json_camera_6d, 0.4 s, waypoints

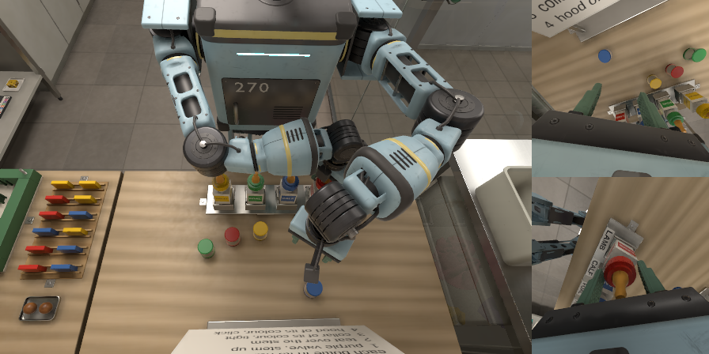R 169 17 823, -4 48 87, 69 65 -32, 58. L 99 153 614, -3 49 87, -84 -49 25, 64. Base. Camera 863, 4 -48 -88
{"right": {"position": [0.169, 0.017, 0.823], "rotation": [0.721, -0.591, 0.362, 0.692, 0.646, -0.323], "gripper": 0.058}, "left": {"position": [0.099, 0.153, 0.614], "rotation": [-0.549, 0.723, -0.419, -0.835, -0.492, 0.246], "gripper": 0.064}, "base": [0.000, 0.000, 0.000]}

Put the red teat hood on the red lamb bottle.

{"right": {"position": [0.169, -0.002, 0.789], "rotation": [0.703, -0.608, 0.369, 0.710, 0.631, -0.313], "gripper": 0.058}, "left": {"position": [0.099, 0.153, 0.614], "rotation": [-0.549, 0.723, -0.419, -0.835, -0.492, 0.245], "gripper": 0.064}, "base": [0.000, 0.000, 0.000]}
